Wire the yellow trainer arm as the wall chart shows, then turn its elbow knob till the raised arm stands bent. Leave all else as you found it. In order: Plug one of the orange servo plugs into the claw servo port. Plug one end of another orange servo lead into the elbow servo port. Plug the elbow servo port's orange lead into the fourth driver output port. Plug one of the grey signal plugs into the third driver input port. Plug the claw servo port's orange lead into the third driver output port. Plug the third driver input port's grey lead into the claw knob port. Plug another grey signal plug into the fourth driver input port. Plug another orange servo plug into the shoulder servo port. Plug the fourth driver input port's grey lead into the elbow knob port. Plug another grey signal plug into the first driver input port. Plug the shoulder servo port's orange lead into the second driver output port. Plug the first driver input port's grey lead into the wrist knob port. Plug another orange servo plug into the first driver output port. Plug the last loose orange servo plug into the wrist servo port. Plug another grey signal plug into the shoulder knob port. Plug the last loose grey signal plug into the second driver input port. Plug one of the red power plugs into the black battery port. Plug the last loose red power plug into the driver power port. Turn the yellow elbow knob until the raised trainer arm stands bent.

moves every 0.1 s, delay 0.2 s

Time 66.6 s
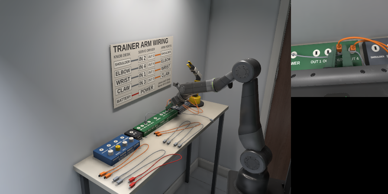C520 R538647596444570543561500579011e618562503

R500502499
R499504500
R499504500
R500503499
R501505499
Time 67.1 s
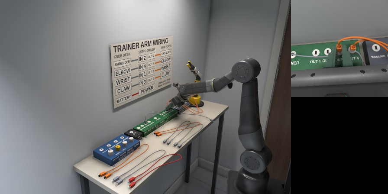C520 R538648596444571543561500579011e617562504

R500507499
R500509499
R500510500
R500509500
